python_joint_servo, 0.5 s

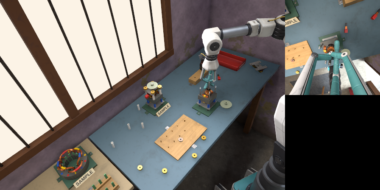R joints 102 14 -94 86 -82 89 5, 500 84 159, 0 0 -100, -40 -92 0, 58, tips 0 25 182, -24 -26 178, 44 -11 171. Torso joints 312. Base. Camera -256 657 1004, 72 -16 -68, -36 -92 -15
arm.servo_j([1.786, 0.238, -1.639, 1.497, -1.426, 1.552, 0.095])
arm.gripper.move(0.058)
arm.move_thumb(0.000, 0.025, 0.182)
arm.move_index(-0.024, -0.026, 0.178)
arm.move_middle(0.044, -0.011, 0.171)
torso.move(0.312)
base.move(0.000, 0.000, 0.000)

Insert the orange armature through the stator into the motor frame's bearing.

arm.gripper.move(0.000)
arm.move_thumb(0.000, -0.003, 0.200)
arm.move_index(0.002, 0.001, 0.200)
arm.move_middle(-0.003, 0.001, 0.200)
